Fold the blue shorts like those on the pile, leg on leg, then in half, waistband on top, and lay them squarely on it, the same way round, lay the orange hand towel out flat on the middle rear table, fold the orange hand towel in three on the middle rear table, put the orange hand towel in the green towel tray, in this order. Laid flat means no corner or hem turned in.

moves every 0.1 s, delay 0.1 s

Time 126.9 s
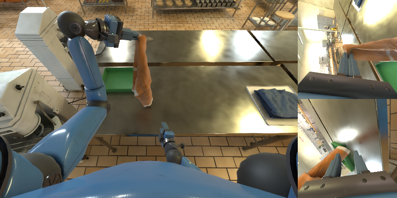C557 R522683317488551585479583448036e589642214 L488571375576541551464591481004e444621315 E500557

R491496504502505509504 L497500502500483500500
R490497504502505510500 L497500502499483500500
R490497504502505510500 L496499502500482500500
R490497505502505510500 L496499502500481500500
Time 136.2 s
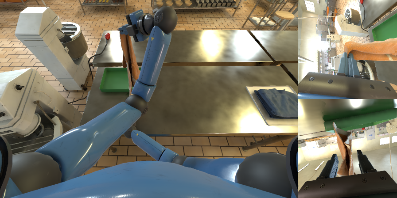C557 R471678361494514599400500494054e537652257 L471571386426540554531591473004e488610312 E500557

R495501511
R496502513500500500494
R497501514
R499501514
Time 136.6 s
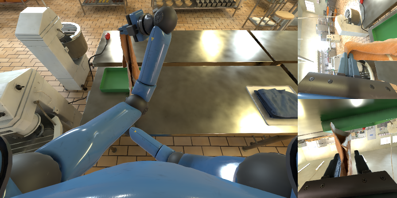C557 R469679367495514599400500495040e533650261 L471571386426541554531591473004e488610312 E500557

R500500513
R500500510
R500499505
R500499501499500500497
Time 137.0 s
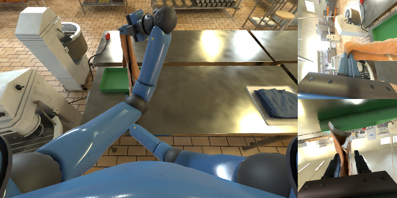C557 R468679372495514599400500495040e530649265 L471571386426540554531591473004e488610312 E500557

hold
R500500500500500500460
hold
hold
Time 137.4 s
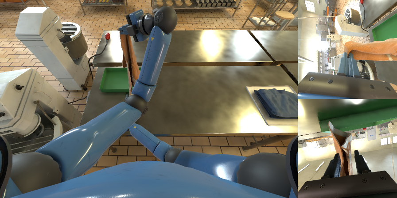C557 R468679372495514599400500495038e530649265 L471571386426540554531591473004e488610312 E500557

hold
hold
hold
hold
